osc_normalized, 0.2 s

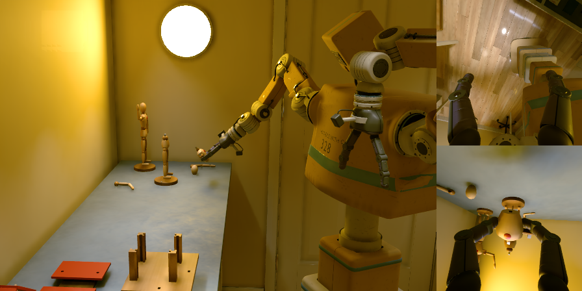R 230 -731 122, 62 -45 -64, 56 83 -5, 37, tips 0 -26 145, 0 27 146. L 229 264 336, 0 0 -100, 0 -100 0, 126, tips 0 75 146, 0 -74 147. Base. Camera 937 1133 660, -37 -90 -24, -93 38 1

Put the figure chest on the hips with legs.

[0.122, -0.052, 0.191, -0.135, -0.217, -0.029, 0.64, 0.000, 0.000, 0.000, 0.000, 0.000, 0.000, 0.000, 0.000, 0.000, 0.000, 0.000, 0.000, -1.00, 0.000, 0.000, 0.000, 0.000, 0.000, 0.000, 0.000, 0.000, 0.000]
